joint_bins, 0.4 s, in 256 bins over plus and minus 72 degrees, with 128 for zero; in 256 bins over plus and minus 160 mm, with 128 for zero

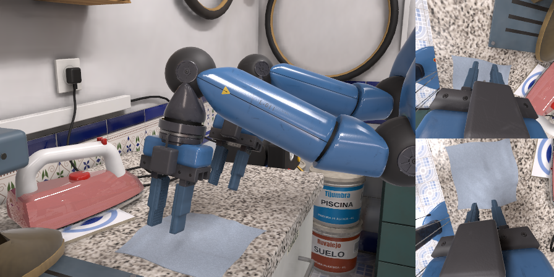R joints -35 23 85 18 -86 -51, 504 171 943, 11 46 -88, 99 -5 10, 31. L joints 15 14 102 -9 -107 70, 516 367 941, 11 19 -98, 99 -5 10, 29. Torso joints 731. Camera 205 874 1208, 42 -88 -23, -91 -42 -1

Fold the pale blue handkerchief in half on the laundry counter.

129 134 104 134 139 125 73 124 130 111 126 134 131 80 128
